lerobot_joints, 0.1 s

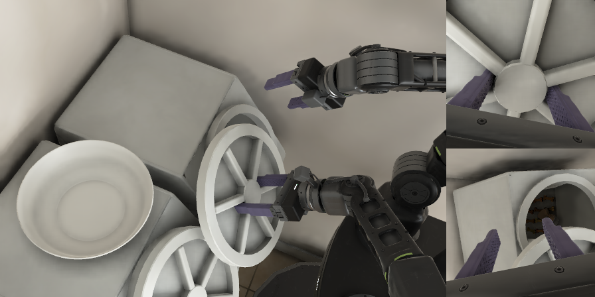R joints 2 -20 34 112 -35 70 120, 425 -175 1235, 58 -20 -79, -82 -12 -57, 64. L joints -30 -1 28 140 -76 54 95, 412 7 1081, 79 1 -61, -10 -98 -14, 77. Torso joints 542. Camera 361 523 2043, 13 -53 -84, -92 -38 9
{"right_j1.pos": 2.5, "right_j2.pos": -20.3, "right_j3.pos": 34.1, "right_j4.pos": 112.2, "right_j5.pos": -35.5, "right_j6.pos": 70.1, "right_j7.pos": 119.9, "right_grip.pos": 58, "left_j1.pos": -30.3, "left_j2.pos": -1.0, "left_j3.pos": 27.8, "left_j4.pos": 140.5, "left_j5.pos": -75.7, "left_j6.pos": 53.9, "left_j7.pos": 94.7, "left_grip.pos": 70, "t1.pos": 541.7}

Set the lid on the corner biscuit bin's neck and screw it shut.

{"right_j1.pos": 2.7, "right_j2.pos": -20.3, "right_j3.pos": 34.3, "right_j4.pos": 111.6, "right_j5.pos": -35.7, "right_j6.pos": 70.5, "right_j7.pos": 120.3, "right_grip.pos": 58, "left_j1.pos": -34.0, "left_j2.pos": 10.3, "left_j3.pos": 30.8, "left_j4.pos": 136.6, "left_j5.pos": -79.3, "left_j6.pos": 60.3, "left_j7.pos": 103.9, "left_grip.pos": 50, "t1.pos": 541.7}
